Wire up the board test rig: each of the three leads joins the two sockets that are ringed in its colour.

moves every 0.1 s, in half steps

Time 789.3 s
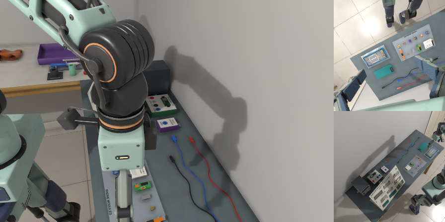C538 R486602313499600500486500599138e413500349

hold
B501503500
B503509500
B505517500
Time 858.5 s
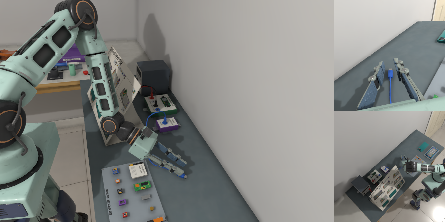C538 R521665381587542474471500404030e438552421

R497516510498490494500
R500510502500498498500
hold
hold
hold
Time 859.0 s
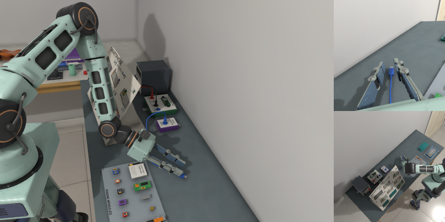C538 R521666382588541475473500404030e437556423

R502512500
R502526502
R500534502
R500534502
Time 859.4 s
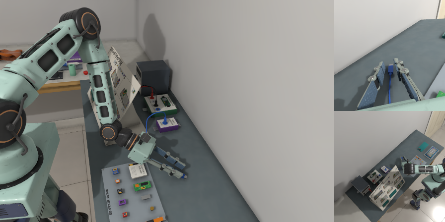C538 R522671382588541475473500404030e438561425

R500526500
R500516500
R500508500
R500506500
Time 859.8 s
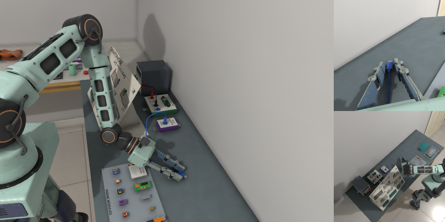C538 R522674382588540475473500404030e439565426

hold
R500506500500500502470
hold
hold
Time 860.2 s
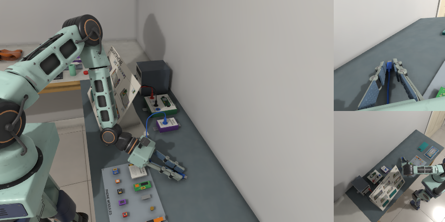C538 R521674382588540475473499404018e439565426

hold
hold
hold
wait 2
R500496502
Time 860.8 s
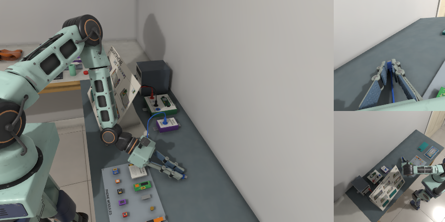C538 R522674382588540474472499404015e439565426

R500486500500500500500
R500468498
R500450504
R503426518502500506500e476410474
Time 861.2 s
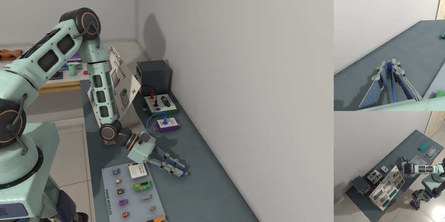C538 R522668382588540475473499404015e438558424

R502408532503500514500
R502404554506498522500
R503414570508496525500
R502434576508494531500
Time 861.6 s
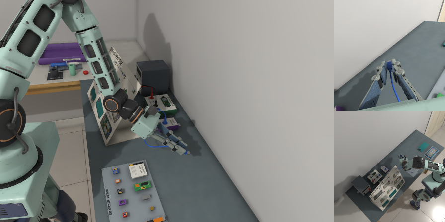C538 R522648393581554478474500403015e431530410

R499454574507490536500
R499470568506488534500
R497480562506488530500
R495484563506488528500
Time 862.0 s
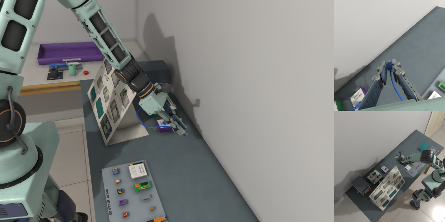C538 R522641408567573487481499402015e430517396

R493484567504488530500
R491488575502486532500
R486492587503482534500
R480498604503478536500
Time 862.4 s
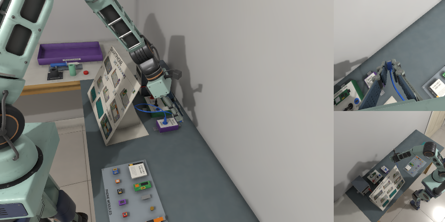C538 R520638425549587495491499400015e442514385

R472502614503474536500
R469510619501472536500
R463518619499472536500
R458530615497472538500
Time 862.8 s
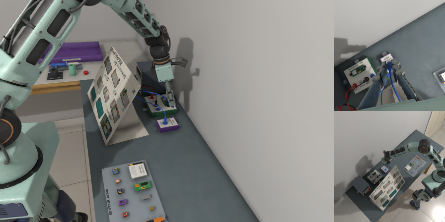C538 R513639451524597502511499401015e457524387

R456538606493472543500
R458546587491474543500
R465552571491478539500
R473552546494486529500
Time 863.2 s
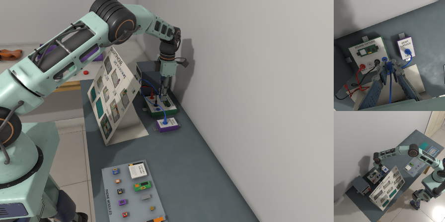C538 R504648471493600497530499405015e469550400

R484548525495492518500
R493532511499496508500
R496520504
R500510502500500500500
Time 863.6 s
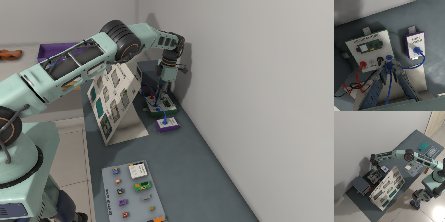C538 R502656474484599494534500406015e471563405

hold
hold
hold
R502504498
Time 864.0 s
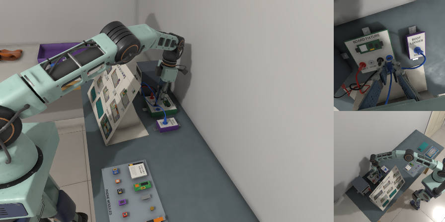C538 R502657474484598494534500406015e471564405

R502510498
R502514498500500502500
R502516500
R502516500
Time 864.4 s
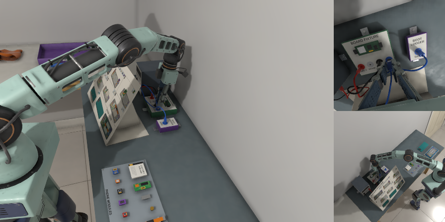C538 R502660474483598494534500406015e471566405

R500514500
R500510500
R500508500
hold
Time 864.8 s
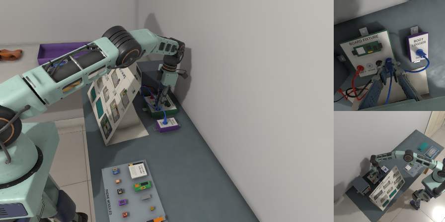C538 R502661474483598494534501406015e471567406

hold
hold
R502506500
R506508502
R510512503
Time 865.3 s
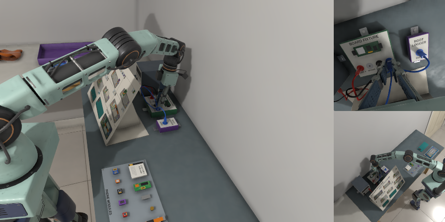C538 R502661474482598494534501406015e471568406

R514518503
R514524503
R514530503
R508530501
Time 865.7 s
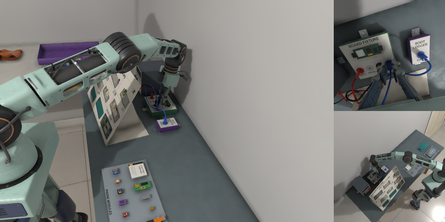C538 R504663474481598494534501406015e471572407

R508526499500500496500
hold
hold
hold
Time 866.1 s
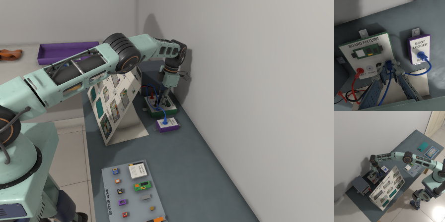C538 R504663474481598494534501406015e471573407

R506526500
hold
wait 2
R504514500500500498500
R502504498500500500500
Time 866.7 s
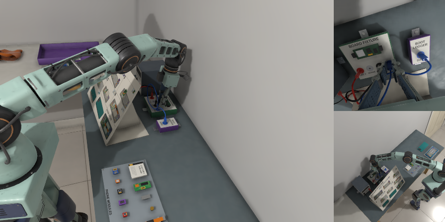C538 R504663474482598494534501406015e471572407

R500500498
R500500498500500500510
R500500498500500500509
R500500500
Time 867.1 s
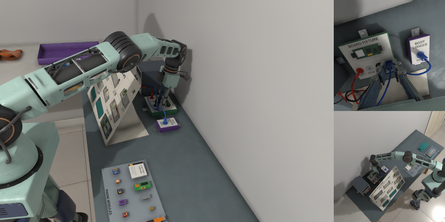C538 R504663474481598494534501406024e472571406

hold
hold
R500494500
R500486500
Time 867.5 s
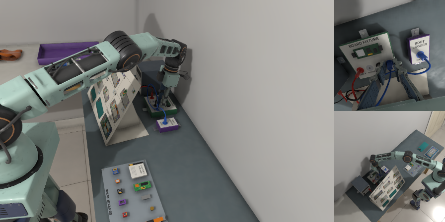C538 R504662474481598494534501406024e472571406

R496468500
R490448499500500500506
R478418498498500502500
R466398495
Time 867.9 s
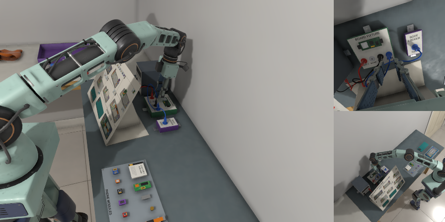C538 R500648474481598494534501406030e470563405

R453390493498500504500
R445388490
R441394486498500504500
R443404484
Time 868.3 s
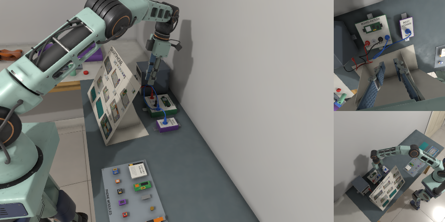C538 R488625472479598493534501406030e465544399

R460440479500500500500
R482480475500500496500
R497504482
R502510494500500498500
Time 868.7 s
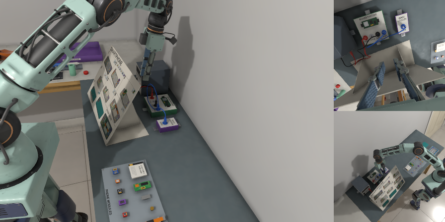C538 R485620467481598494533500406030e462534393

R504508500
hold
hold
hold
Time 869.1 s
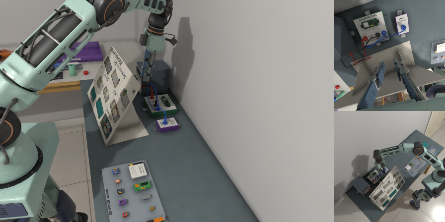C538 R485621468482598494533500406030e462534393

hold
hold
hold
hold
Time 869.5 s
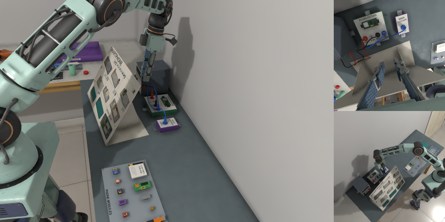C538 R485621468482598494534500406030e462534393

done
